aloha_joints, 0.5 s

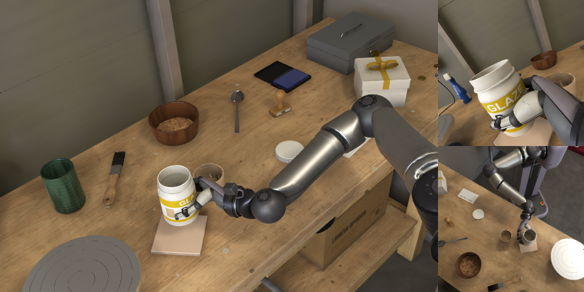R joints 65 85 96 122 -8 64 3, 545 -350 982, 96 18 -24, 19 -98 1, 69, tips 13 -2 104, 17 80 106, 2 79 106, -11 79 102. Torso joints 738. Camera 419 375 1724, 2 -77 -64, -100 4 -9
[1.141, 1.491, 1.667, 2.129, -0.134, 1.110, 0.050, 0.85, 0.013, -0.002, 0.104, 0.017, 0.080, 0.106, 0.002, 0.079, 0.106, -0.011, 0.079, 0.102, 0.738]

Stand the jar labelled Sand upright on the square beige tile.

[1.125, 1.347, 1.639, 2.054, -0.160, 1.282, 0.085, 0.67, 0.016, 0.047, 0.096, 0.017, 0.053, 0.106, 0.003, 0.058, 0.103, -0.011, 0.073, 0.103, 0.738]
